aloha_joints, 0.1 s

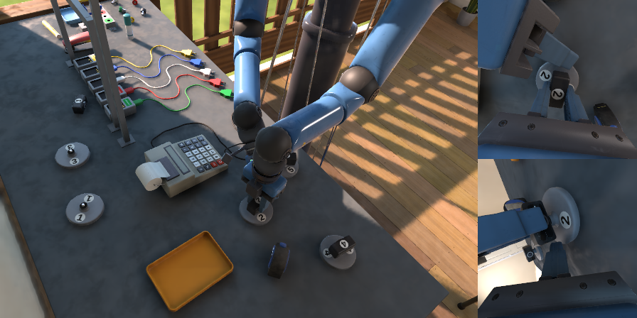R joints -24 -6 90 35 -38 -135, 485 50 896, 53 62 -58, -36 -44 -82, 0. L joints -22 22 76 0 -97 4, 535 27 920, 1 -1 -100, 31 95 0, 28. Torso joints 793. Base. Camera 1015 114 1678, -60 -19 -78, -41 91 9
[-0.390, 0.388, 1.322, 0.003, -1.700, 0.078, 0.30, -0.419, -0.097, 1.570, 0.609, -0.658, -2.354, 0.00, 0.793, 0.000, 0.000, 0.000]

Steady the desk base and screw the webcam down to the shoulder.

[-0.392, 0.397, 1.309, 0.000, -1.708, -0.436, 0.00, -0.420, -0.082, 1.535, 0.608, -0.664, -2.355, 0.00, 0.792, 0.000, 0.000, 0.000]
